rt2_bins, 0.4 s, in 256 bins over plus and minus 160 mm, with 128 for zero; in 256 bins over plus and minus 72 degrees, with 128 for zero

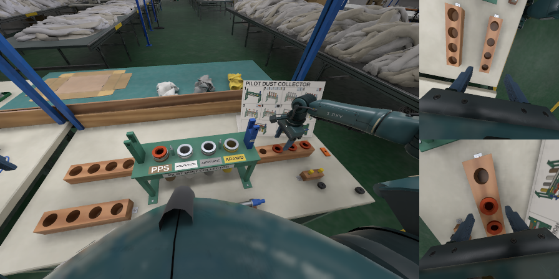R 477 -421 119, 0 0 -100, 100 -1 0, 69. L 316 430 331, 1 0 -100, -100 0 -1, 70. Base. Head -10 48. Camera 107 -13 619, 66 -11 -75, -17 -99 0

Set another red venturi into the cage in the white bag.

0 128 128 103 128 128 128 95 128 128 128 128 128 128 93 128 128 128 128 128
